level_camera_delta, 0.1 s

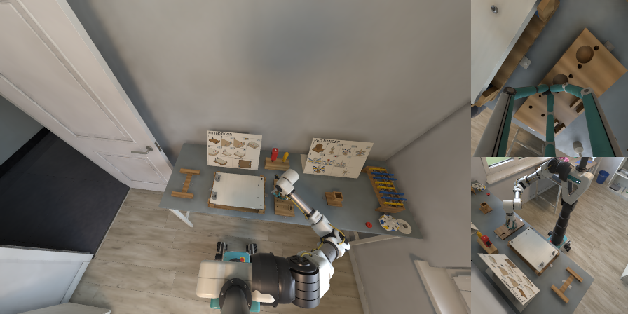R 305 1094 415, 0 100 0, 100 0 4, 8, tips 0 -10 199, 6 4 197, -12 9 200. Base. Camera 1983, 0 82 57, 100 0 0

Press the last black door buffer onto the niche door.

R494476496503491505492t500504499i500500500m505494498 B500500500
